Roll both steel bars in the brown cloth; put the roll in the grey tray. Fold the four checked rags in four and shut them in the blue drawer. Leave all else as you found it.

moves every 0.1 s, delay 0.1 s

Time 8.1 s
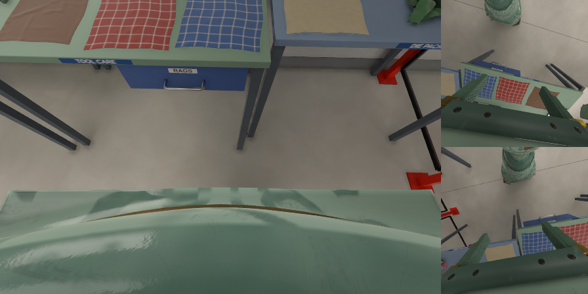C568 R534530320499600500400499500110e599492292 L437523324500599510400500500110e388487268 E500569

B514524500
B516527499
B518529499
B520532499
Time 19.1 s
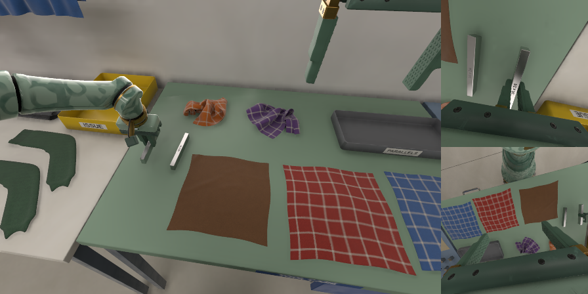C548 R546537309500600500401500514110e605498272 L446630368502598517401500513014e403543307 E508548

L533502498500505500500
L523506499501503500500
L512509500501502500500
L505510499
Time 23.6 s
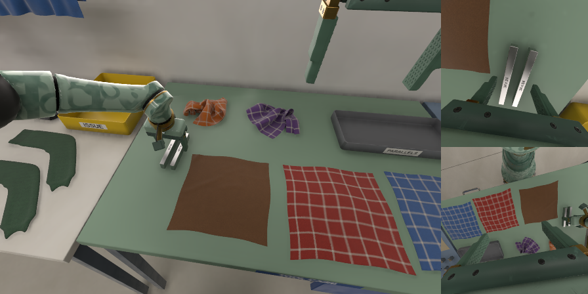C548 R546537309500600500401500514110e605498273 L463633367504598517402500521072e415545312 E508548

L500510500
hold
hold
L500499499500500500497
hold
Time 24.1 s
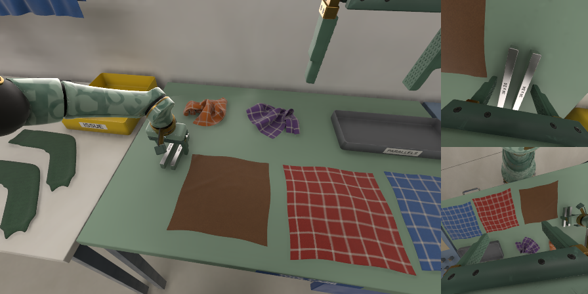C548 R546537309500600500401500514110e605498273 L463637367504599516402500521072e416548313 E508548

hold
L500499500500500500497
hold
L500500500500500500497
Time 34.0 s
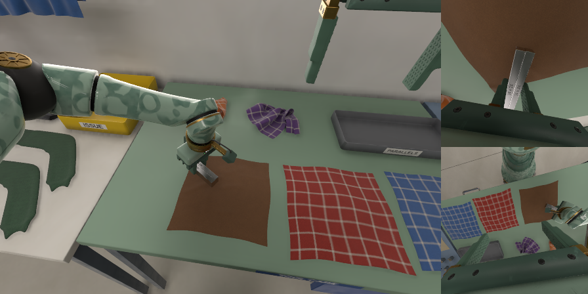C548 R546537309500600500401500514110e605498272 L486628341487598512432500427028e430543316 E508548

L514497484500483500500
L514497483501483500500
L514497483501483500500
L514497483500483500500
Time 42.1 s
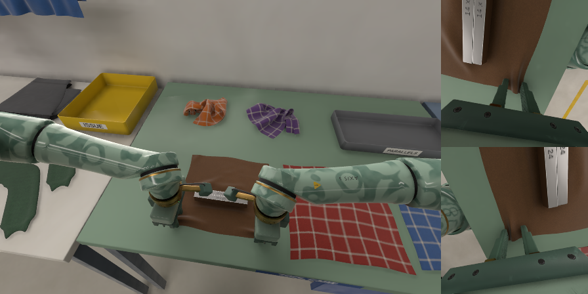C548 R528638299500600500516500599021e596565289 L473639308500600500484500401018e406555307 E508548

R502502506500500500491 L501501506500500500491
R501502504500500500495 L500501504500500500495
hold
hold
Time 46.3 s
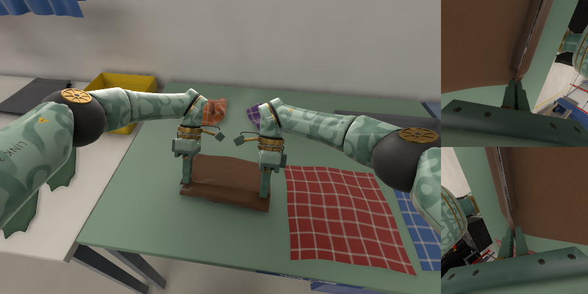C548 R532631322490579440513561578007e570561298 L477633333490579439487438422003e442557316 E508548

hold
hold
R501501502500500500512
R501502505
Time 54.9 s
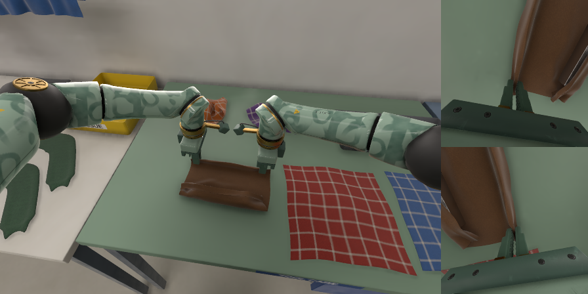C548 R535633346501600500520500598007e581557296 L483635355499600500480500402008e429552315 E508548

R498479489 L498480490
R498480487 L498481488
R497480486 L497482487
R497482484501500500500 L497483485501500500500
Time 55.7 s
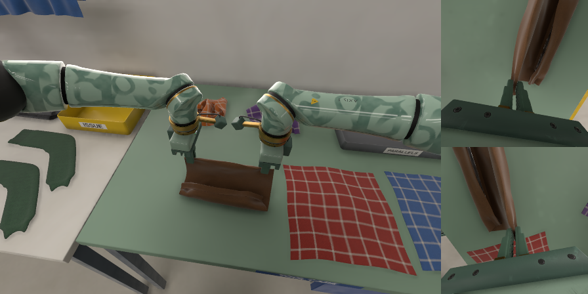C548 R532617333501600503520497598007e590548295 L480620343500600502480502402008e419542314 E508548

R495492478503500499500 L496493480503500500500
R495495478503500499500 L496496479503500499500
R495497478503500499500 L495498479503500499500
R495500477503500499500 L495500479503500500500
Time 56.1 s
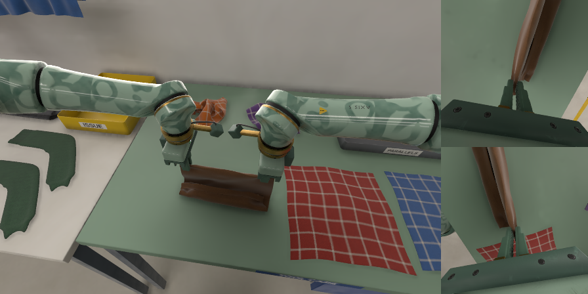C548 R530614324502600507520493598007e594545294 L479617335501600508480508402008e413539312 E508548

R496502477504500499500 L496502479503500500500
R496506478504500500500 L496506480504501499500
R496509480504500500500 L496509481504501499500
R496512482504500499500 L497511483504500499500
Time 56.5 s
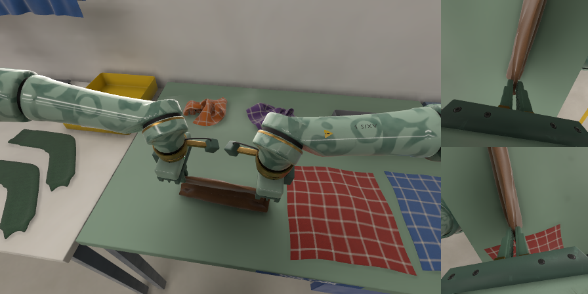C548 R528616315503599513520487597002e595546293 L477619326503599513479513403008e408540310 E508548

R497513484504500499500 L497512486504500499500
R497512488503500499500 L497511489504500500500
R498511491503500499500 L498510491503500500500
R498510493503500500500 L499510493502500499500
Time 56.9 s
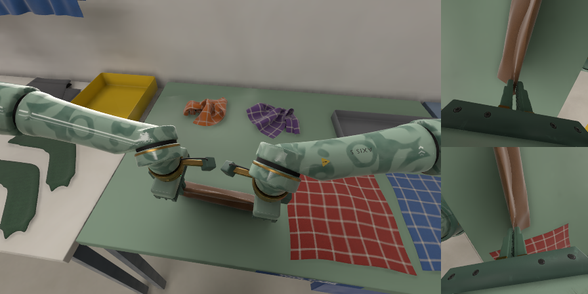C548 R527621309504598518520481596002e594549293 L476624321503598519480519404008e406543309 E508548

R499510494503500500500 L499510495503500499500
R499511494503499499500 L499510495503500500500
R499512495503499499500 L499511495503500500500
R499512497502500500500 L499511497
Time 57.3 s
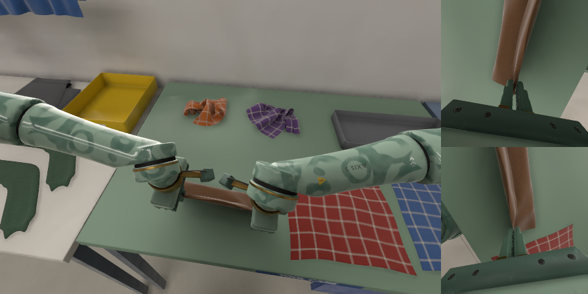C548 R527626307505597523519477595002e593552294 L475628319504597523480523405008e406546309 E508548

R500512498502500500500 L499511498502500499500
R500512498502500499500 L500512499502500499500
R500512499 L500512500502500500500
R500510500501500500500e496500501 L500509500502500500500
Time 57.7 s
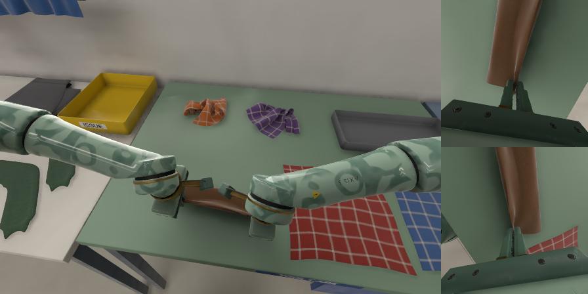C548 R527631306506597525519474595002e591555293 L475633318505597525480526405008e406549308 E508548

R501507500501500500500e497496502 L500506500
hold
hold
hold
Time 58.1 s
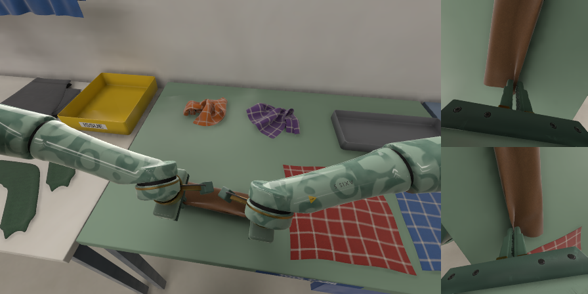C548 R527634306506596526519473594002e590555294 L475636318505596527480527406008e407552308 E508548

hold
R499501498498500501514 L499500498498500500508
R499502496496500501500 L499501495495500501500
R499502493494500501500 L499501493493500501500
R499502491492500502500 L499501492492500501500
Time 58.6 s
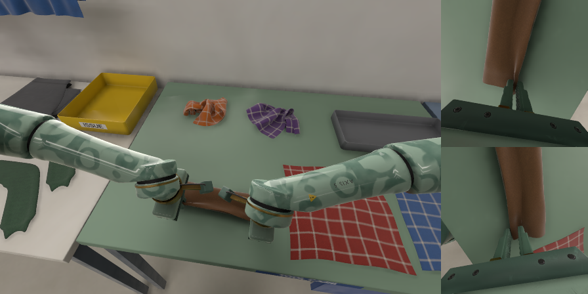C548 R527635305505597524519476595016e590556294 L475636317505597523480524405008e407551308 E508548

R498502490492500502500 L498501490492499501500
R497502489493500502500 L498501489493500501500
R497502488495501502500 L497501488494500501500
R498501488496500501500 L497501487495500501500
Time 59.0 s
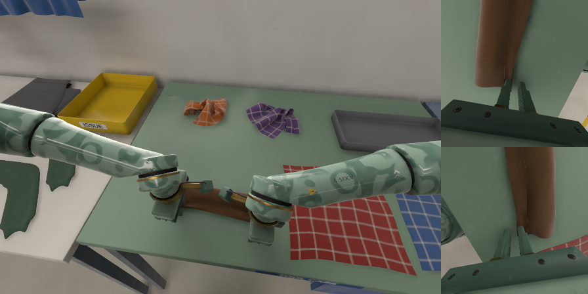C548 R526636301502599513520487597016e592557293 L474636313503599513480513403016e407551308 E508548

R498500487495500501500 L498500487496500501500
R497500487495500501500 L498500487496500501500
R498501490 L498500490496500501500
R499501493498500500500 L498500493497500501500
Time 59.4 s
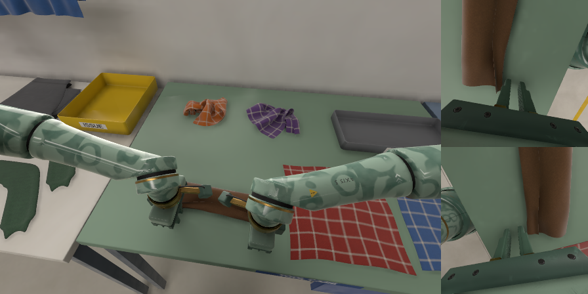C548 R525636296501600506520494598016e592559292 L473637308502600506480506402016e406552308 E508548

R499500496
hold
hold
hold
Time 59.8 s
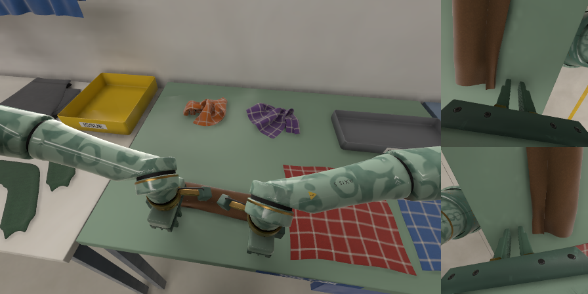C548 R524636294501600504520496598016e592559292 L473637306501600503480503402016e406552308 E508548

R503494500499500500500 L496494499499500500500
R506487500498500501500 L490486499
R509480501497500501500 L484479500498501500500
R511477503497500500500 L481476501497502501500
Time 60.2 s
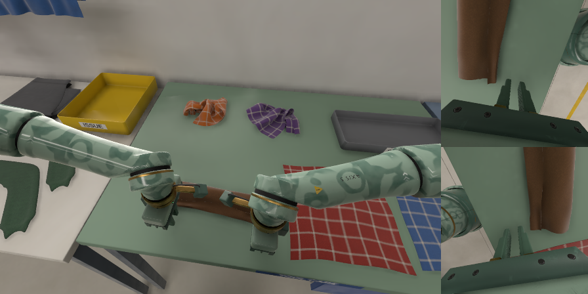C548 R526633294500600502520498598016e593558292 L470633306501600502480502402016e404550307 E508548

R509479506498500500500 L480476504498507501500
R507484507 L479479507499512501500
R506486508 L479480508500515500500
R506485509 L478479509500516500500
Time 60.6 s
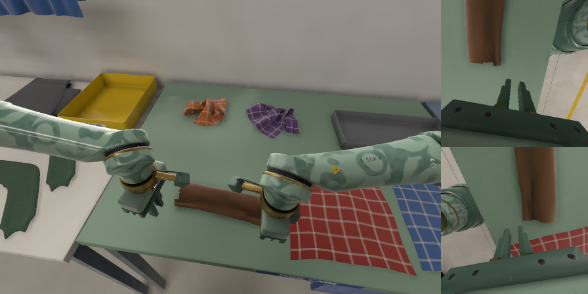C548 R530624297500600500520500598016e598552291 L461623309500600500467500405016e395542302 E508548

R507484510 L477479510500516501500
R507484511 L478479510499515501500
R506485511 L478479510499515500500
R506485511 L479480509500515500500
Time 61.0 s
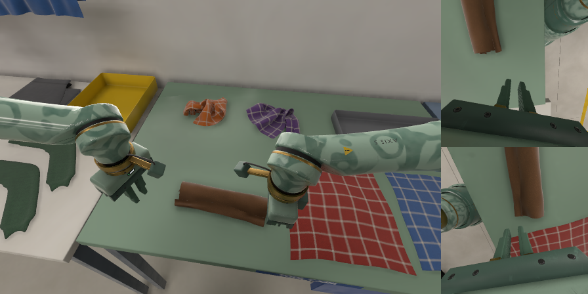C548 R532618302499600500520500598016e601547290 L452614313500600500447500416016e387535295 E508548

R505488508 L483484507500512501500e490488488
R504491505 L488489505500508501500
R502496503 L494494503500504500500
hold
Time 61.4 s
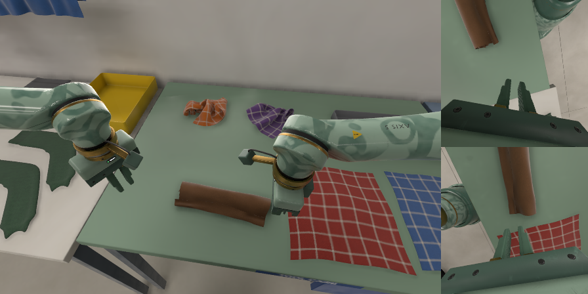C548 R534613305499600500520500598016e602543289 L445609316500600500434500425016e382531289 E508548

hold
hold
R491502505500500500536
R481504512
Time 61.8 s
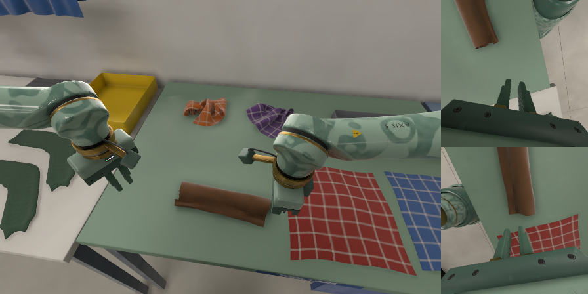C548 R534613305500600500520500598016e602543290 L445608316500600500434500425016e381531288 E508548

R470506518
R463508522
R460509524500501500500
R460510524
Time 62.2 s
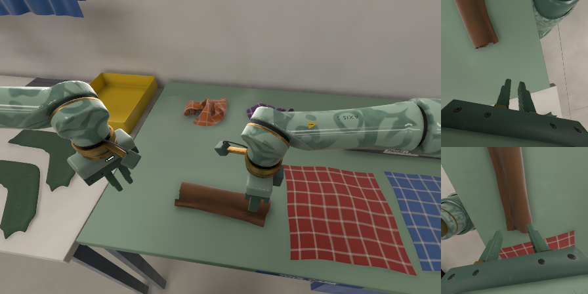C548 R521617314500600499520501598052e590545295 L445608316500600500434500425016e382531288 E508548

R465511520
R472513516501500500500
R480515510
R486516506
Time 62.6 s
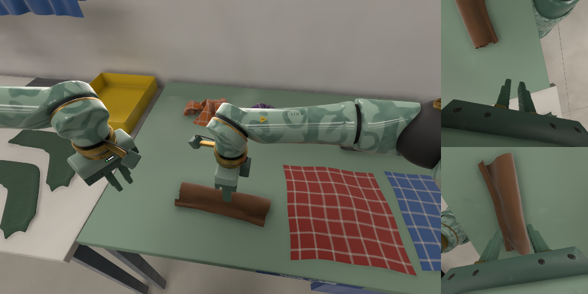C548 R507622322500600499521501598052e573549299 L445608316500600500434500425016e382531288 E508548

R491513504
R494509502
R497504501
hold
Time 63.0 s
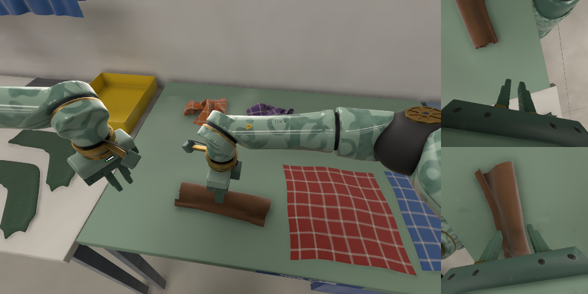C548 R503627323500600499521501598052e568553300 L445608316500600500434500425016e382531288 E508548

hold
R500504500
R500509500
R500512500
R500511501
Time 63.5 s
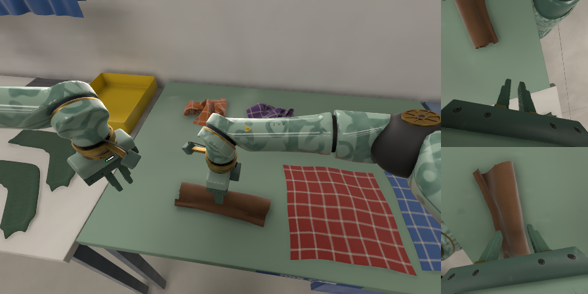C548 R503629324500600499521501598052e567554299 L445608316500600500434500425016e382531288 E508548

R500511501501499500500
R500511501
hold
R500501500
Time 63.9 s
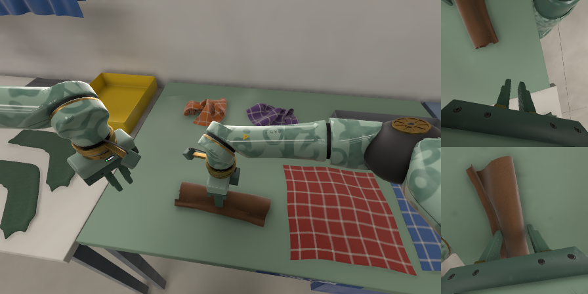C548 R503634324500600500520500598052e566557299 L445608316500600500434500425016e382531288 E508548

hold
hold
R500500500500500500460
R500500500500500500460
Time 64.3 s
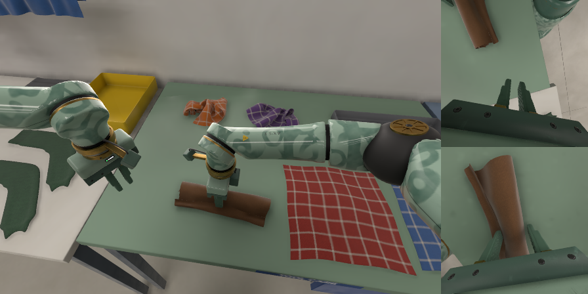C548 R503635324500600500520500598050e566558299 L445608316500600500434500425016e382531288 E508548

R500500499500500500465
hold
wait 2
R501495499
R501489499
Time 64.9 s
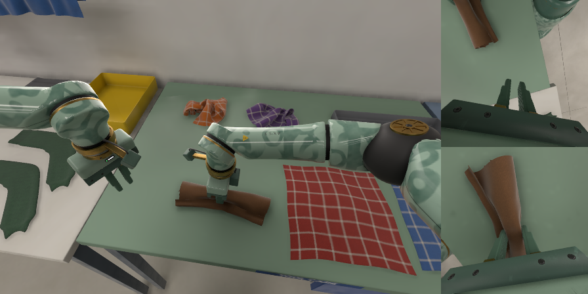C548 R503635324500600500520500598030e566558299 L445608316500600500434500425016e382531288 E508548

R500482500
R499476500
R500475500500501500500
R500472500
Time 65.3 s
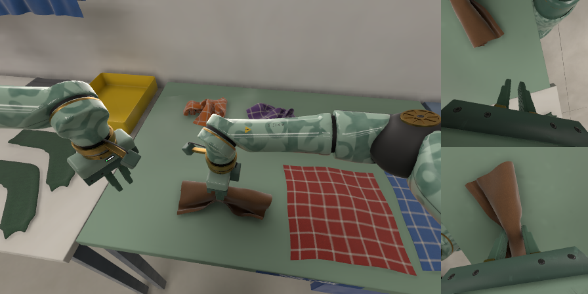C548 R503628324500600500520500598030e567554299 L445608316500600500434500425016e382531288 E508548

R500472499
R500474499
R500481499
R500486500
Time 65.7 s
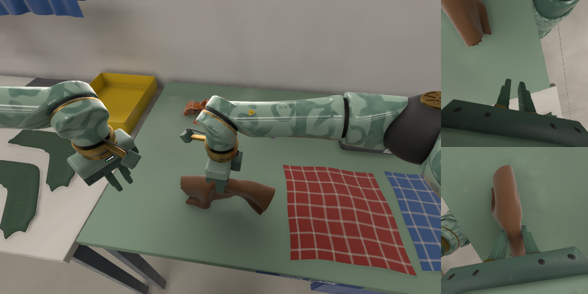C548 R503618324500600500521500598030e568547300 L445608316500600500434500425016e382531288 E508548

R500491500
hold
hold
hold
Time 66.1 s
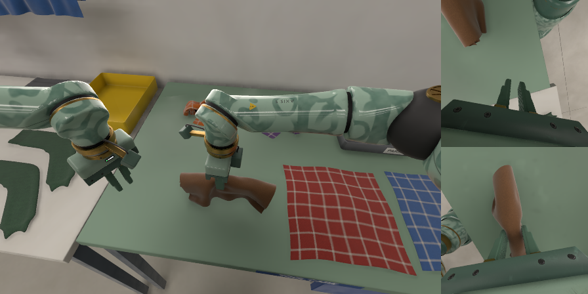C548 R503616324500600500521500598030e569545300 L445608316500600500434500425016e382531288 E508548

hold
hold
hold
hold
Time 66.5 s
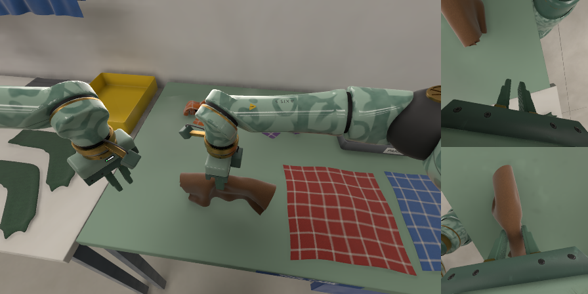C548 R503616324500600500521500598030e569545300 L445608316500600500434500425016e382531288 E508548

hold
hold
hold
hold
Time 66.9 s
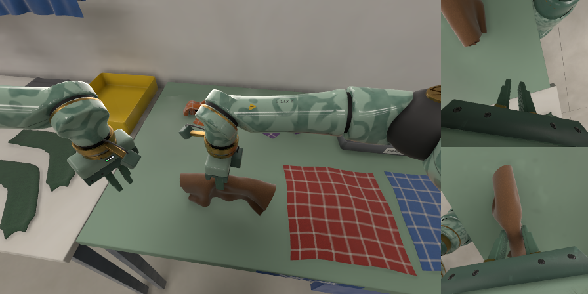C548 R503616324500600500521500598030e569545300 L445608316500600500434500425016e382531288 E508548

B500498500
B500497500
B500496500
B500496500
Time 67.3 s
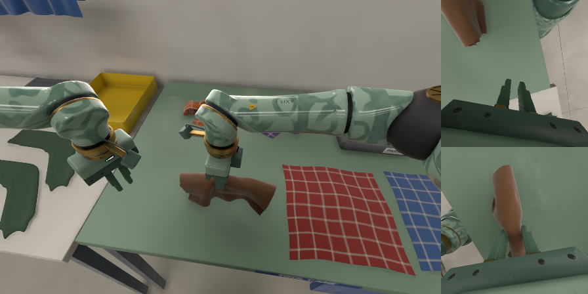C548 R503616324500600500521500598030e568545300 L445608316500600500434500425016e381531288 E508548

B500495500
B500494500
B501493500
B501492500
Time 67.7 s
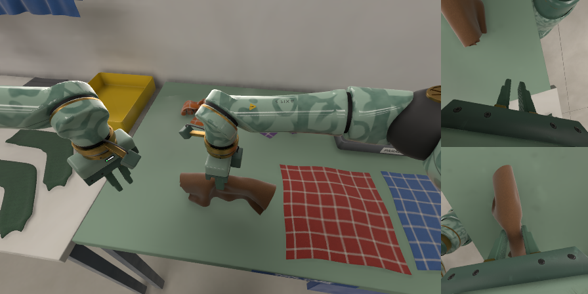C548 R503616324500600500521500598030e568545300 L445608316500600500434500425016e381531288 E508548

B500491500
B500491500
B500490500
B500490500
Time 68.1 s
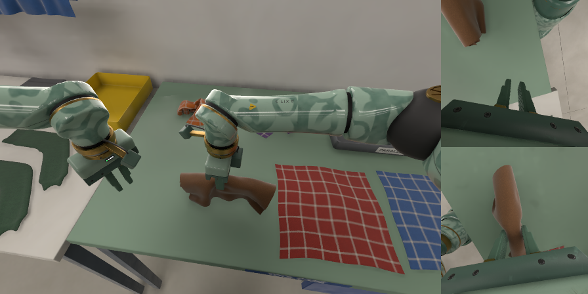C548 R503616324500600500521500598030e568546300 L445608316500600500434500425016e381531288 E508548

B500490500
B501489500
B501489500
B500489500
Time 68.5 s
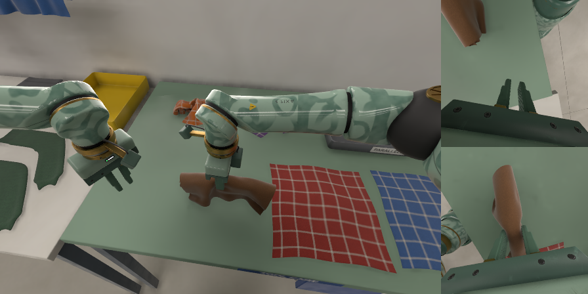C548 R503616324500600500521500598030e568546300 L445608316501600500434500425016e381531288 E508548

B500489500
B500489500
B500489500
B501490500
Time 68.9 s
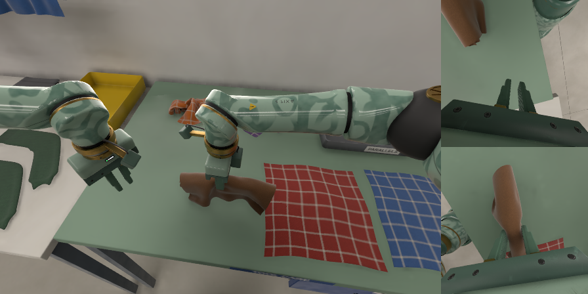C548 R503616324500600500521500598030e568546300 L445608316500600500434500425016e381531288 E508548

B501490500
B500490500
B500491500
B500492500
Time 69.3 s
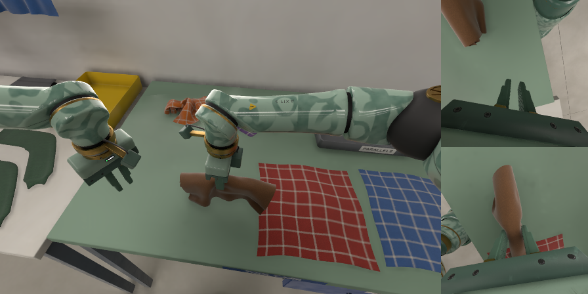C548 R503616324500600500521500598030e568546300 L445608316500600500434500425016e381531288 E508548

B500492500
B500492500
B501493500
B501495500
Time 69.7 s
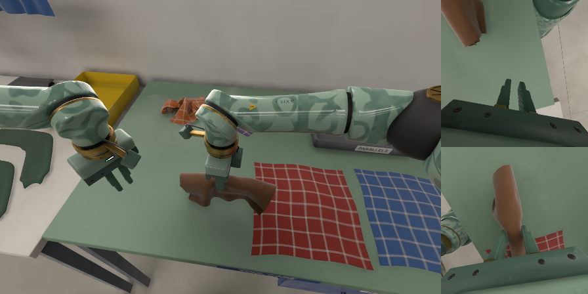C548 R503616324500600500521500598030e568545300 L445608316500600500434500425016e381531288 E508548

B500496500
B500496500
B500497500
B500498500
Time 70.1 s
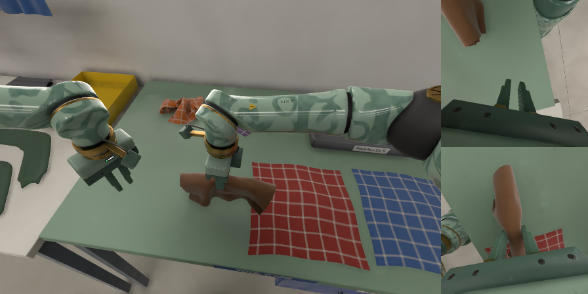C548 R503616324500600500521500598030e569546300 L445608316500600500434500425016e382531288 E508548

hold
hold
B500499500
B500498500
